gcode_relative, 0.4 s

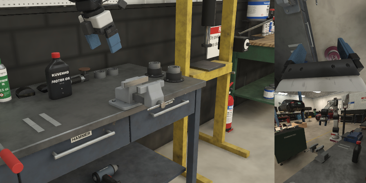R 823 220 328, 33 1 -94, 2 -100 0, 94. Camera 328 -473 460, 64 70 -32, 74 -68 -2

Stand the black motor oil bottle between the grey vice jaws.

G91 G1 X-4.4 Y94.8 Z-22.1 A0.3 B-4.7 C0.2 S94.0
